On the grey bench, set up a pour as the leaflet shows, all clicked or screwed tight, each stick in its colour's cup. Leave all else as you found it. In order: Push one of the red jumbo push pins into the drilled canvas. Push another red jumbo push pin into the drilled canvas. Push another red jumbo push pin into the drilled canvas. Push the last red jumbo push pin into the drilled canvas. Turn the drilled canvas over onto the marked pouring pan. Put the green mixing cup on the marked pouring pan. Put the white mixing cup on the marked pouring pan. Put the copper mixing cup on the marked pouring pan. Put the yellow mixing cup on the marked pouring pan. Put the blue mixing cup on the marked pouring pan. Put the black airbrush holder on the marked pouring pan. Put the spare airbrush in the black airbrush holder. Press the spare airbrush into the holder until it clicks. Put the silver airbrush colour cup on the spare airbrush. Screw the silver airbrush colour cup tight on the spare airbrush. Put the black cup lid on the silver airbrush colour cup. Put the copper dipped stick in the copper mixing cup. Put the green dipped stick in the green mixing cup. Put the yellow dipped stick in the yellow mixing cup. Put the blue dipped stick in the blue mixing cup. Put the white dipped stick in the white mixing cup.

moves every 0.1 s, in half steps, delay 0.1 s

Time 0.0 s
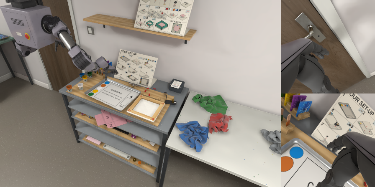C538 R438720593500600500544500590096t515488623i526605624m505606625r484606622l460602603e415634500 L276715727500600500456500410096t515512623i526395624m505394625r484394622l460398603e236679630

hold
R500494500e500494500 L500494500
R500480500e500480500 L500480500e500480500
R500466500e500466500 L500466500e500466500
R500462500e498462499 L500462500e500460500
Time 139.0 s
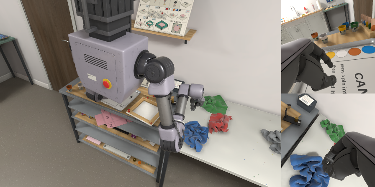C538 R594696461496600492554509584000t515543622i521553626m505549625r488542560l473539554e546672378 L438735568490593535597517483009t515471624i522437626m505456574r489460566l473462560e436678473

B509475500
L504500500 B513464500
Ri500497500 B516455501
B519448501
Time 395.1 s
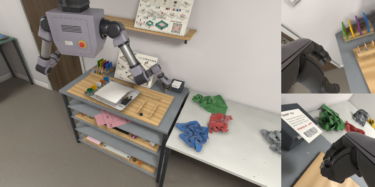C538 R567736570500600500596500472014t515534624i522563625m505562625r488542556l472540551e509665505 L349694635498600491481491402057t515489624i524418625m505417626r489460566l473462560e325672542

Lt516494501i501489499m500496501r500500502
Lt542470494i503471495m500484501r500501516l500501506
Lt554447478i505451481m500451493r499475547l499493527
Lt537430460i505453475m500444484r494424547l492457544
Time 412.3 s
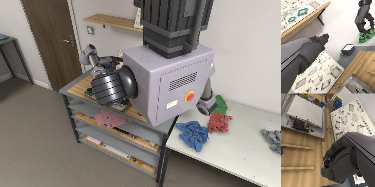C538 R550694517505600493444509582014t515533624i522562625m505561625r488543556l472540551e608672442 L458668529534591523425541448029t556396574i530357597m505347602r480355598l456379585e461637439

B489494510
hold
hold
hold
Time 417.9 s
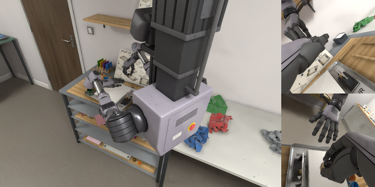C538 R485693555500600500411500455014t515532624i522562625m505561624r488543556l472540551e538665500 L458711523532591524427540445029t556396574i530357597m505347602r480355598l456379585e465680433

R500542500e500544500 L500544500e500544500
R500546500e500544500 L500546500e500544500
R500544500e500542500 L500542500e500544500
R500544500e500542500 L500542500e500544500
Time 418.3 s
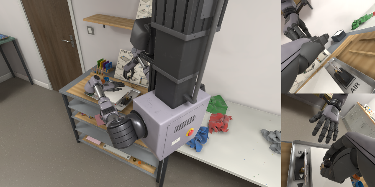C538 R485701555500600500411500455014t515532624i522562625m505561624r488543556l472540551e538672500 L458719523532591524427540445029t556396574i530357597m505347602r480355598l456379585e465687433

R500544500e500544500 L500544500e500544500
R500544500e500544500 L500546500e500544500
R500542500e500544500 L500542500e500544500
R500542500e500544500 L500542500e500544500
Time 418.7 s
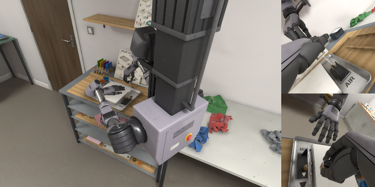C538 R485710555500600500411500455014t515532624i522562625m505561624r488543556l472540551e539681500 L458728523532591524427540445029t556396574i530357597m505347602r480355598l456379585e465695433

R500538500e500542500 L500538500e500544500
R500532500e499538502 L500532500e500542500
R500522500e499528502 L500522500e500532500
R500512500e499514502 L499512502e500516500
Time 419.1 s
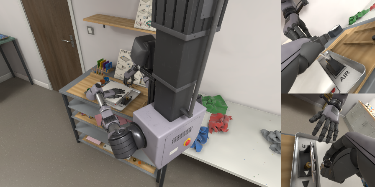C538 R485718555500600500411500455014t515532624i522562625m505561624r488543556l472540551e538690500 L458736523532591524427540445029t556396574i530357597m505347602r480355598l456379585e465706433

hold
L500502500
hold
hold
R498518499 L501526498
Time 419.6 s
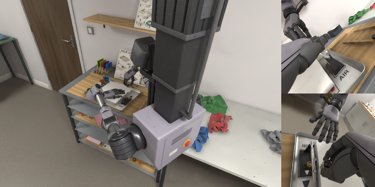C538 R485718555500600500411500455014t515532624i522562625m505561624r488543556l472540551e538691500 L458736523532591524427540445029t556396574i530357597m505347602r480355598l456379585e465706433

R497532496 L501548498
R500534496 L502558496
R501524498 L501550498
R499514502 L500538500
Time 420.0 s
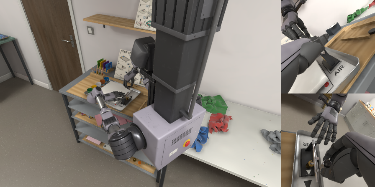C538 R485723555500600500411500455014t515532624i522562625m505561624r488543556l472540551e539693499 L459744523533591524427540445029t556396574i530357597m505347602r480355598l456378585e465707432

L500528500
Ri500494498m500496499 L498518499
L498508499
hold
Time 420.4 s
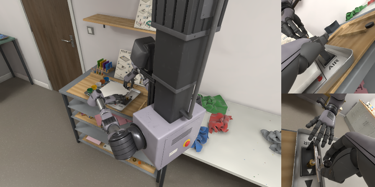C538 R485725555500600500411500455014t515532624i522562625m505561625r488543556l472540551e539694499 L459750523533591524427541445031t556396574i530357597m505344599r480355598l456378585e464707432

hold
L500504500
L500508500m500503504
L500512500m500504505
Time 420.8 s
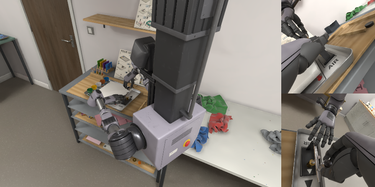C538 R485725555500600500411500455014t515533624i522562625m505561625r488543556l472540551e539694499 L459750523533591524427541445031t556396574i530357597m505343598r480355598l456378585e464707432

Lm500506507
L501510498m500507508
L503510499m500508509
L501512498m500509509
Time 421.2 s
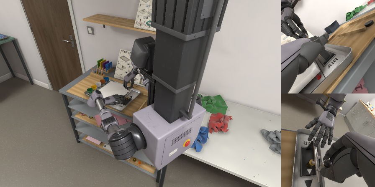C538 R485725555500600500411500455014t515533624i522562625m505561625r488543556l472540551e539694499 L459751523533591525427542446032t556396574i530357597m505342596r480355598l456378585e464707432

Lm500508509
L501508498496500503500
Lm500509511
Lm500510512
R501502498 L501508498
R502504496 L501512498m500511513
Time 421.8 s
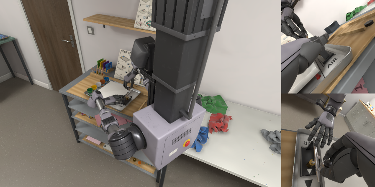C538 R485725555500600500411500455014t515533624i522562625m505561625r488543556l472540551e539694499 L459752523534591526427542446032t556396574i530357597m505342595r480355598l456378585e464707432

R503506495498500499500 L501514498m500512514
R502506496
R503506499 L501514498m500514516
R502506501 Lm500515517
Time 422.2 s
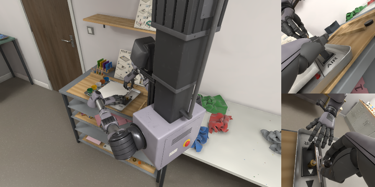C538 R485726554500600499411500455014t515533624i522562625m505561625r488543556l472540551e539695499 L459752523534590526427543446032t556396574i530357597m505341595r480355598l456378585e463706432

R500506500 L502514496m500516518
R501506498 L502514496m500517519
R501506498 L502516496m500518520
R501506498 Lm500519520
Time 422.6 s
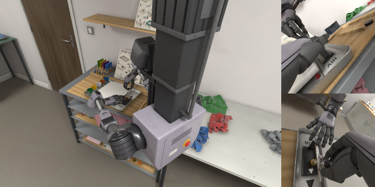C538 R485727555500600499411500455014t515533624i522562625m505561625r488543556l472540551e539695499 L459752523535590527427544447032t556396574i530357597m505341595r480355598l456378585e463706432

R501506498 Lm500522522
R501500498 Lm500524523
R501500498 Lm500524523
hold
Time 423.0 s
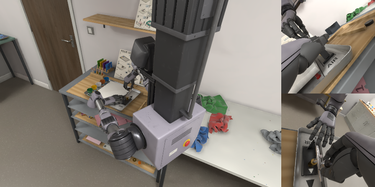C538 R485727555500600500411500455014t515533624i522562625m505561625r488543556l472540551e539695499 L459752523535590527428544447032t556396574i530357597m505342596r480355598l456378585e463706432

Lm500524523
Lm500525523
Lm500526524
L501520494m500527524
R501500498 Lm500528525
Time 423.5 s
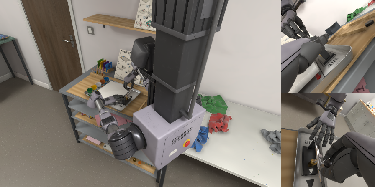C538 R485727555500600499411500455014t515533624i522562625m505561625r488543556l472540551e539695499 L459752523535589528428545447031t556396574i530357597m505343597r480355598l456378585e463706432

R501498498 Lm500529525
R501496498 L501518494
Lm500530526
Lm500531526
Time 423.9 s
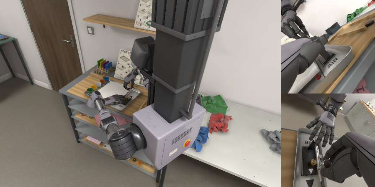C538 R485726555500600499411500455014t515533624i522562625m505561625r488543556l472540551e539695499 L459752523535589528428545448031t556396574i530357597m505343598r480355598l456378585e463706432

hold
L499520493m500531525
hold
Lm500531525
L499520493
R500502496
L501518494
R500502496
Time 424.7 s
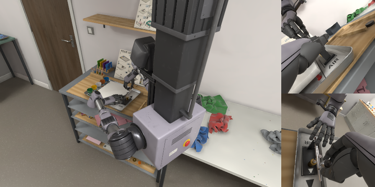C538 R485726555500600500411500455014t515533624i522562625m505561625r488543556l472540551e539695499 L459751524536589528428545448030t556396574i530357597m505345600r480355598l456378585e463706432

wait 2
L499520493
R501504498
R501504498502500501500
R501506498
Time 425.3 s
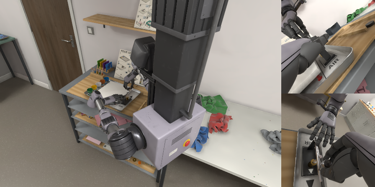C538 R485726555500600500411500455014t515533624i522562625m505561625r488543556l472540551e539695498 L459751524536589528428545448030t556396574i530357597m505345600r480355598l456378585e463706432

R499506497 L499518493
hold
R498504495 Lm500530523
R501504494m500494498
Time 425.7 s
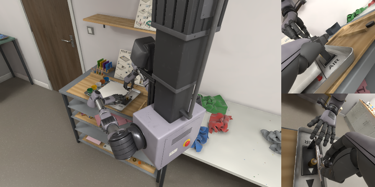C538 R485727555500600500411500455014t515533624i522562625m505561625r488543556l472540551e539696498 L459751524535589528428545448030t556396574i530357597m505346601r480355598l456378585e463706432

R501506494
R502504496
R501506498 L500520491
L500520491
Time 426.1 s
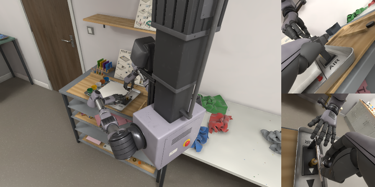C538 R485728555500600501411500455014t515532624i522561625m505561625r488543556l472540551e539697498 L459750524536589528428545448029t556396574i530357597m505347602r480355598l456378585e463707432

R501506498
Lm500528522
hold
L499518493
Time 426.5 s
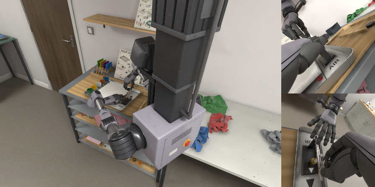C538 R485728555500600500411500455014t515532624i522561625m505561625r488543556l472540551e539696498 L459750524535589528428545447029t556396574i530357597m505347602r480355598l456378585e463707432

hold
R502504496
R502504496498500499500
hold
hold
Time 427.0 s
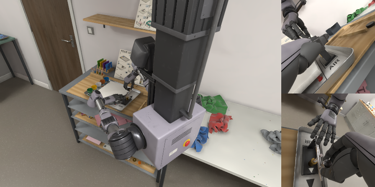C538 R485728555500600500411500455014t515532624i522561625m505561625r488543556l472540551e539696498 L459750524535589528428545447029t556396574i530357597m505347602r480355598l456378585e463707432

R502504496501508498500t502515495i500494498m500494497
R502504496501540498500t502516495i500493498m500493497 Lm500527521
R502504496500574500500
R502504496500590500500t502516495
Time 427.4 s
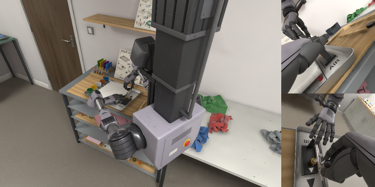C538 R485728555501600500406501465014t515533624i522562625m505561625r488543556l472540551e540700497 L459750524535589528428545447029t556396574i530357597m505347602r480355598l456378585e463707432

R502504496500594500500
R502504496500596500500i500492497
R502504496500598500500
R501504498500596500500
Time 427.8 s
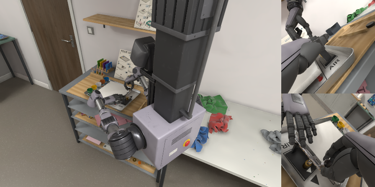C538 R485728555500600500404501529013t515533624i522562625m505561625r488543556l472540551e541715486 L459750524535589527428545447029t556396574i530357597m505347602r480355598l456378585e463707432

R501504498501596498500
R501504498501594498500 Lm500526521
R501504498501596498500
R504504497501596498500
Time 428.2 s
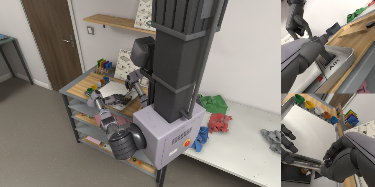C538 R485728555500600499449501586013t515533624i522562624m505561625r488543556l472540551e530718472 L459750524535589527428545447029t556396574i530357597m505347602r480355598l456378585e463707432

R504504497501596498500
R504504497501596498500
R504504497501598498500
R504504497499596497500
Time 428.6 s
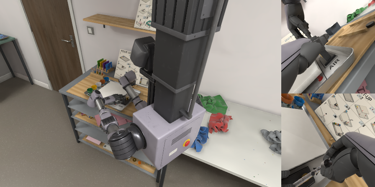C538 R485728555499600500514501599013t516533624i522562624m505561625r488543556l472540551e522712469 L459750524535590527428545447029t556396574i530357597m505347602r480355598l456378585e463707432

R504504497499596497500
R504504497499596497500
R504504497501588498500
R506504497501556498500 Lm500527521
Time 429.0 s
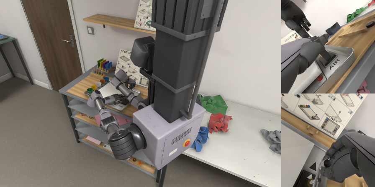C538 R485728555500600500572500570013t516533624i522562624m505560625r488543556l472540551e517697477 L459750524535590527428545447029t556396574i530357597m505347602r480355598l456378585e463707432

hold
R506504497
R506504497498500499500 Lm500526520
hold
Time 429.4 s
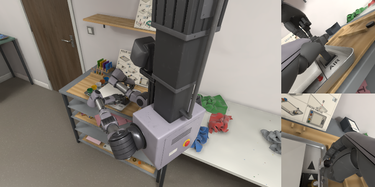C538 R485728555500600500582500557013t516533624i522562624m505560625r488543556l472540551e516694478 L459750524535589527427545448029t556396574i530357597m505347602r480355598l456378585e463707432

R506502497t500516495
R506500497
R504498497
R504498497 Lm500525520
hold
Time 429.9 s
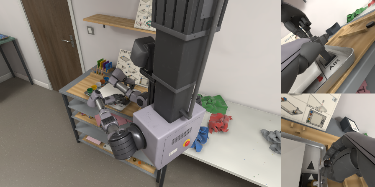C538 R485728555500600500582500557013t516533624i522562624m505560625r488543556l472540551e516693479 L459750524535589527428545447029t556396574i530357597m505347602r480355598l456378585e463707432

hold
Rt499515495
R504498500t499507498i500496499m500497499
R504498502498500499500t501500500i500501500m500500501
R504498502t500499500m500501500
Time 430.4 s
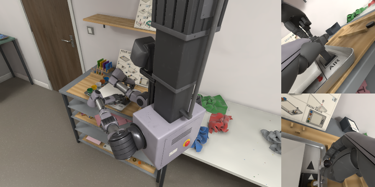C538 R485728555500600500582500557014t516533624i522562624m505560625r488543556l472540551e516693479 L459750524535589527428545447029t556396574i530357597m505347602r480355598l456378585e463707432

R504498502500492500500 Lm500525520
R500500500499458502500t500501499i500501500m500501499
R499500497499420502500t500501499i500502500m500502500
R500502496500398500500t500496499i501506500m500506500r500500501l500500501
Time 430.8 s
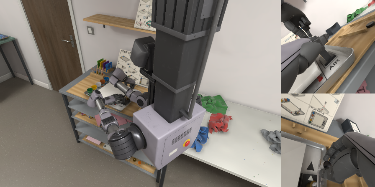C538 R485727555500600499576501565019t516529625i522563624m505562625r488543556l472540551e517696478 L459750524535590527428545447029t556396574i530357597m505347602r480355598l456378585e463707432

R502502496500394500500t499494500i501506501m500507500r500499505l500499504
R501502498500394500500r500497506l501498505
R502500496502394501500t499498500r500497507l501498506
R500500496501394503500i500499500r500499505 Lm500524520
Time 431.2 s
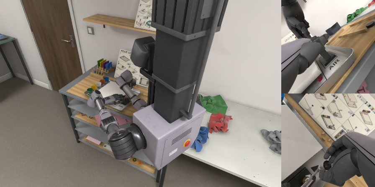C538 R485727555501600499503501600030t516524624i523570625m505569625r489541561l473539555e525715470 L459750524535589527428545447029t556396574i530357597m505347602r480355598l456378585e463707432

R500500496499394502500i500499500r500500504l500499503
R499500497499394502500
R499500497499392502500l500500501
R500500496497392501500
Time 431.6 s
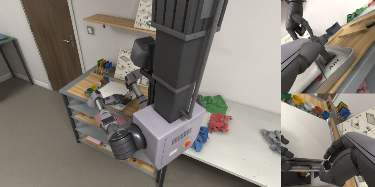C538 R485727555501600500434501575030t515524624i522569625m505569625r489540565l473537559e535718478 L459750523535590527428544447030t556396574i530357597m505346601r480355598l456378585e463707432

R502500496497394501500 Lm500525521
R502500496497396501500
R504502497497396501500 Lm500526521
R503500499497394501500
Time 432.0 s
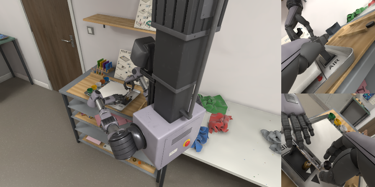C538 R485727555501600500402501520030t515524624i522569625m505569625r489540566l473538559e541713488 L459750523535590527428544447030t556396574i530357597m505346601r480355598l456378585e463707432

R503500499496400503500
R502498496496436503500
L499518493
R501502494500496500500
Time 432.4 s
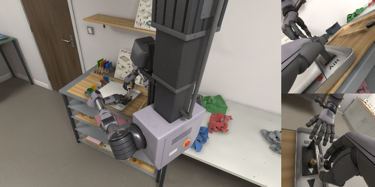C538 R486727555500600499410500457030t515524624i522569625m505569625r489540566l473538559e540696498 L459750524535590527428545447029t556396574i530357597m505347602r480355598l456378585e463707432

hold
hold
Rt500501500i500498500m500499500
R498502499t500504500i500495500m500496500
R495502502
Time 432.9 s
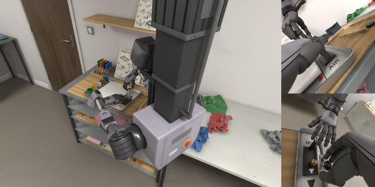C538 R486727554500600499411500455029t515525624i522568625m505569625r489540566l473538559e539696498 L459750524535590527428545447029t556396574i530357597m505347602r480355598l456378585e463707432

Rt500504500i500495500m500496500
Rt500504500i500495500m500496500
Rt500499500i500495500m500496500 Lm500525520
Ri499494500m500496500
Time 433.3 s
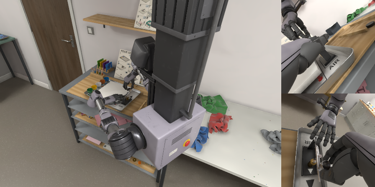C538 R485727555500600499411500455020t515528624i522563625m505564625r489540566l473538559e539695499 L459750524535590527428545447029t556396574i530357597m505347602r480355598l456378585e463707432

Ri500500499m500496500
R501500498500506500500m500496500
R501502498501542498500i500501499m500496500
R499502497501580498500m500495500
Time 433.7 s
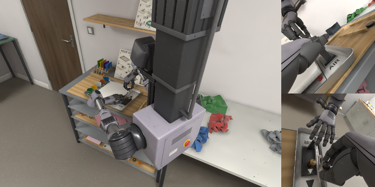C538 R485727555501600500407500464019t515527624i522562625m505559625r489540566l473538559e540698497 L459750524535590527428545447029t556396574i530357597m505347602r480355598l456378585e463707432

R500504496500602500500t500501500i500501500m500499500
R499502497500604500500t500509498i500497499m500498498r500500499l500500499
R499502497500606500500t501516496i500494498m500494496r500500497l500500497 Lm500524519
R497502496502608501500t502519495i499492498m500492496
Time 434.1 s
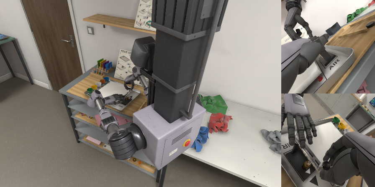C538 R485727555501600499407501537016t514528624i522561625m505558625r489540565l473538558e540715485 L459750524535589527428545447029t556396574i530357597m505347602r480355598l456378585e463707432

R497502496502606501500t503518495m500492496r500500497
R496502498501608498500i499493498m500491496r500500497l500500498
R496502498499604497500l500500498
R496502498501604498500r500500497l500500498
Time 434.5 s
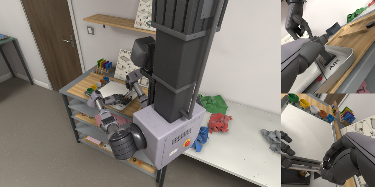C538 R485727555500600499449500586015t514529624i522560625m505557625r489540561l473538556e533718475 L459750524535589527428545447029t556396574i530357597m505347602r480355598l456378585e463707432

R496502498501604498500t504518495r500501497l500501498
R496502498501606498500
R496502498499606497500r500501498l500501498
R496502498499606497500
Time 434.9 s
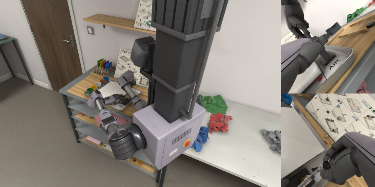C538 R485727555500600500529501596015t514529624i522560625m505557625r488541558l473539553e522710471 L459750524535590527428545447029t556396574i530357597m505347602r480355598l456378585e463707432

R496502498499606497500
R496502498501598498500i499492498m500492497r500501499l500501499 Lm500524520
R499502497501566498500
R501502498498528499500
